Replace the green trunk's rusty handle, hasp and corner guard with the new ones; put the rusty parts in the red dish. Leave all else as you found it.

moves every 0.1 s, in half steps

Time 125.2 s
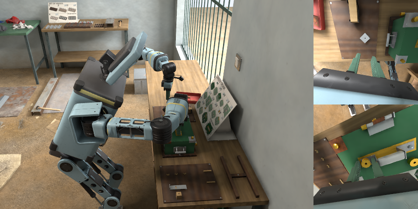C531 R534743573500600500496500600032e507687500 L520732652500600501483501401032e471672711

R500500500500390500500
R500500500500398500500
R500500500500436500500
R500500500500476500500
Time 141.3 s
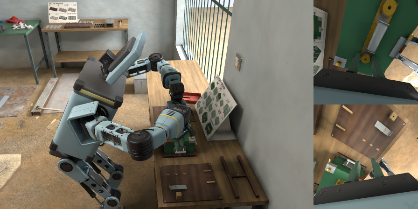C531 R531732525500600500436500424033e486676463 L531743603500600500406500467033e501676673

L500500500498392500500
L500498500498392500500e500486498
L500500500500392500500
L500500500500390500500
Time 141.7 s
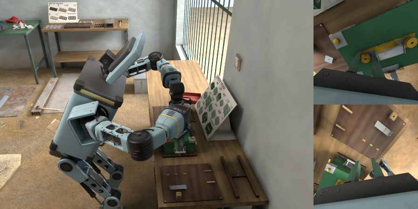C531 R531732525500600500436500424033e486676463 L531743603500600500460500409033e501674672

L500498500500390500500
L500498500500392500500e496482497
L500500500500392498500
L500500500500392498500
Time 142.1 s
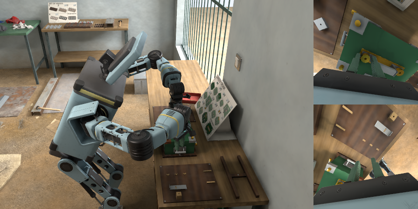C531 R531732525500600500436500424033e486676463 L531743603500600500540500408033e500671672

L500500500498392500500
L500498500498390500500e497482493
L500500502500398500500
L500500500500438500500
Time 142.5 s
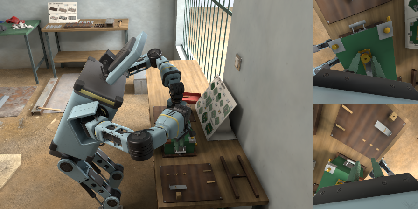C531 R531732525500600500436500424033e486677463 L531743603500600500594500465033e500668671

L500500500500478500500
hold
L500500500500500500487
hold
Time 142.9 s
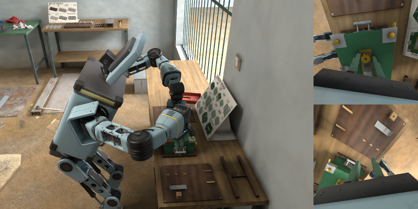C531 R531732525500600500436500424033e486677463 L531743603500600500597500474026e500667671

hold
hold
L500500498500508500500
L500500498500546500500
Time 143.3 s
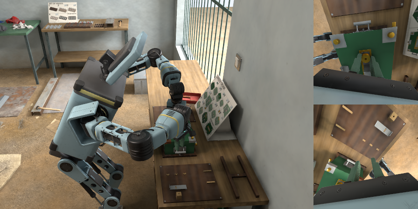C531 R531732525500600500436500424033e486677463 L531743603500600500596500472025e500667670

L500500498500588500500
L500500498500608500500
L500500498500612502500e501512506
L500500498502612502500
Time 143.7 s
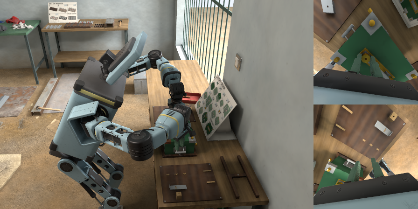C531 R531732525500600500436500424033e486677463 L531743603500600500553500415025e500671672

L500500498502612500500
L500500498500612500500
L500500498500612500500e502510502
L500500498500612500500
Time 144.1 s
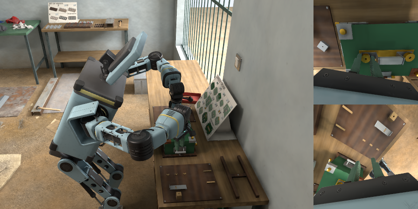C531 R531732525500600500436500424033e486676463 L531743603500600500473500404025e501673672

L500500498500612500500
L500500498500612500500
L500500498500612500500
L500500498502612500500e502508498
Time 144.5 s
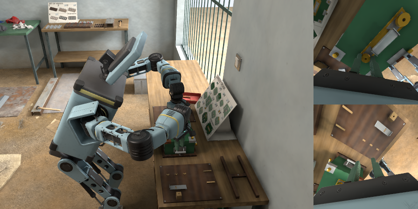C531 R531732525500600500436500424033e486676463 L531743603500600500410500456025e501677673

L500500498502612500500
L500500498500612500500
L500500498500612502500e499506504
L500500498500612502500
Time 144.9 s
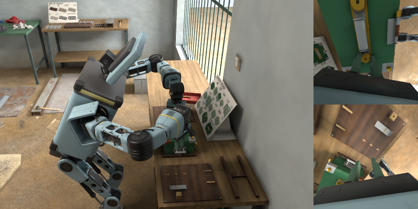C531 R531732525500600500436500424033e486677463 L531743603500600500407500537025e501678674

L498502498500612500500
L498502498500612500500
L498502498500612502500
L498502498500610502500e500504502
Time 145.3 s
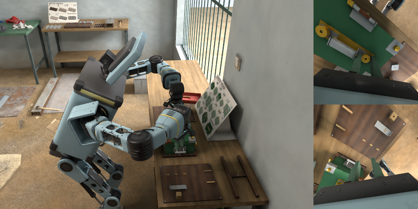C531 R531732525500600500436500424033e486676463 L531743603500600499465501594025e501681674

L498502498502612500500
L498502498502612500500
L498502498502612502500
L498502498500610502500
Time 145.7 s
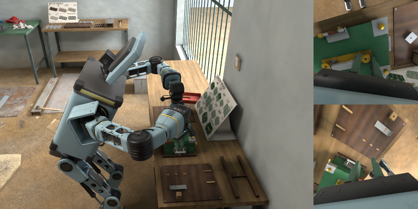C531 R531732525500600500436500424033e486676463 L531743603500600500546500589025e502682674

L498502498500602500510e500500500
L498502498500566500507
hold
hold
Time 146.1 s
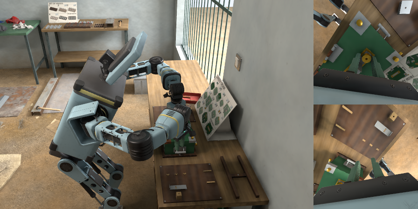C531 R531732525500600500436500424033e486676463 L530743602500600500583500556032e502682674

hold
hold
L500500500500454500500
L500500500500408500500
L502498500500392500500
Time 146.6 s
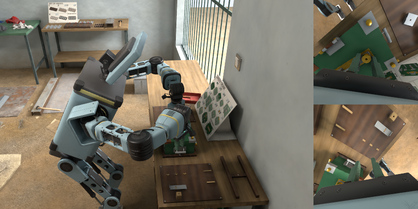C531 R531732525500600500436500424033e486676463 L530743603500600500560500580032e502682674

L502498500500390500500
L500500500498388500500e498488502
L500500500498388500500
L500500502500390500500
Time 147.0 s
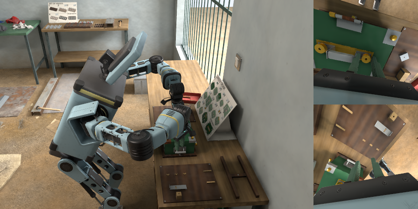C531 R531732525500600500436500424033e486676463 L531743603500600499480501598032e501680674

L500500500500390500500
L500500500500390498500e498488502
L500500500500390498500
L500498500498390500500
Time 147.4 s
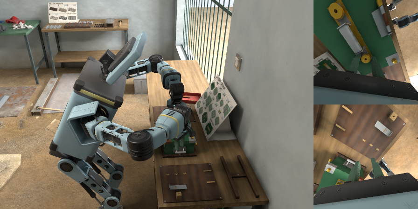C531 R531732525500600500436500424033e486677463 L531743603500600500415500552032e501679673

L500498500498390500500e498490502
L500500500500390500500
L500500500500390500500
L500500500498390500500e498488500
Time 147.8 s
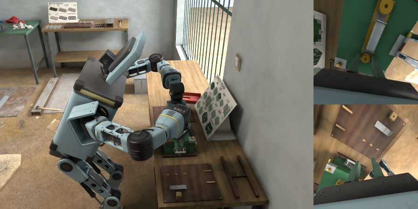C531 R531732525500600500436500424033e486676463 L531743603500600500404500472032e501677673

L500500500498388500500
L500500500500388500500
L500500500500390500500
L500500500500390500500e501484496
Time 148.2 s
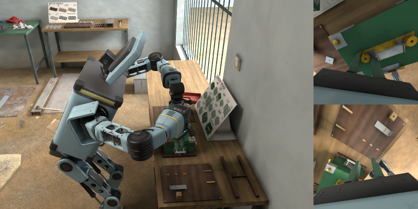C531 R531732525500600500436500424033e486676463 L531743603500600499457499410032e501675673

L500500500500390500500
L500498498500390498500
L500500500500390500500e497482495
L500498500498390500500
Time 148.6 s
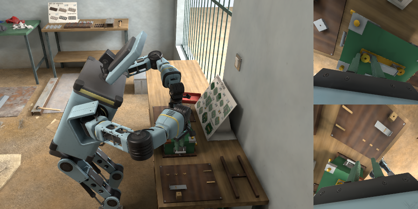C531 R531732525500600500436500424033e486676463 L531743603500600500537500407032e500671672

L500498500500388500500
L500498500500390500500
L500500500500398500500
L500500500500436500500
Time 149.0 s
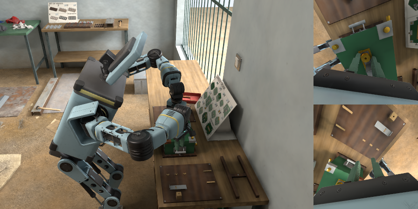C531 R531732525500600500436500424033e486677463 L530742603500600500593500463032e500668671

L500500500500476500500
hold
L500500500500500500488
hold
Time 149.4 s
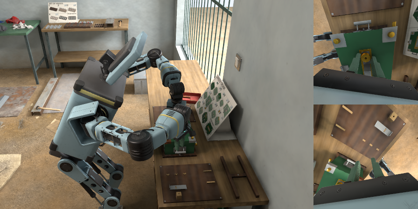C531 R531732525500600500436500424033e486677463 L530742603500600500596500474026e500668671

hold
hold
L500500500500508500495
L500500500500548500500
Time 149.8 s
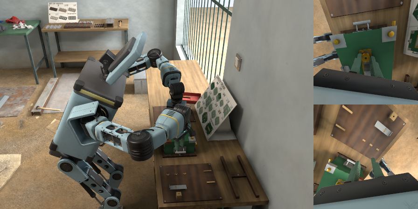C531 R531732525500600500436500424033e486677463 L530742603500600500594500467025e500668671

L500502500500588500500e502508502
L500502500500606500500
L502502500500610500500
L502502500500612500500
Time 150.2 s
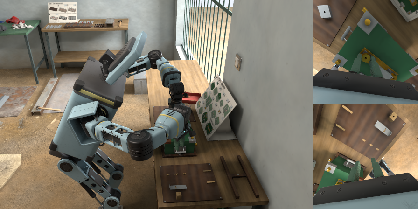C531 R531732525500600500436500424033e486676463 L530742603500600500543500409025e500671672

L502502500500612500500
L502502500502610500500e502510502
L502502498502610500500
L500502498500610500500
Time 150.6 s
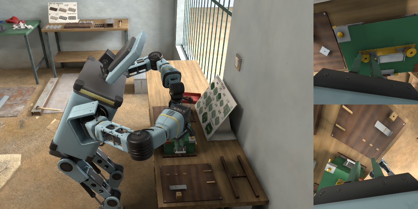C531 R531732525500600500436500424033e486676463 L531742603500600500462500408024e501674672

L500502498500610500500
L500502498500612500500e502510500
L500502498500612500500
L500502498500610500500
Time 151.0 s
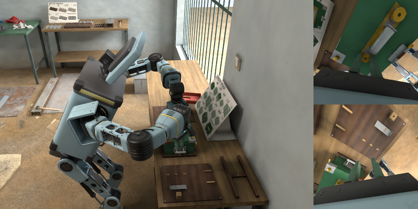C531 R531732525500600500436500424033e486676463 L531742603500600500406500467024e501676673

L500502498500610500500
L498502498500612502500e502508498
L498502498502612502500
L498502498502610500500
